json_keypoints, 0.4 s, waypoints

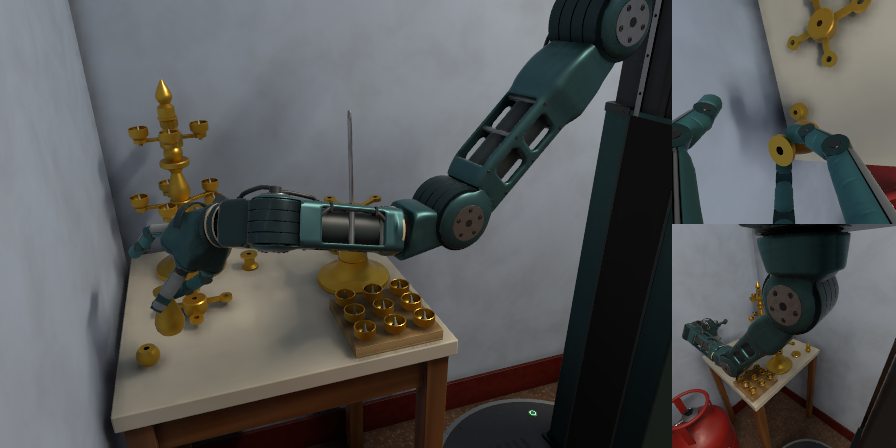R 724 -58 858, 49 -37 -79, -47 64 -60, 60, tips 0 -78 153, 9 5 154, -22 13 154. Base. Camera 663 656 1252, -25 -88 -41, -96 28 -3
{"arm": {"points": [665.2, -13.0, 952.0, 743.2, -83.5, 881.7, 705.7, -32.2, 833.7], "thumb": [0.0, -77.8, 152.6], "index": [9.5, 5.5, 153.9], "middle": [-22.1, 12.7, 154.2]}, "base": [0.0, 0.0, 0.000]}

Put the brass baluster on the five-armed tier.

{"arm": {"points": [579.4, -51.9, 1061.8, 617.2, -143.8, 987.2, 606.9, -93.4, 947.9], "index": [-5.0, -2.3, 145.2], "middle": [-8.0, 4.5, 148.3]}}
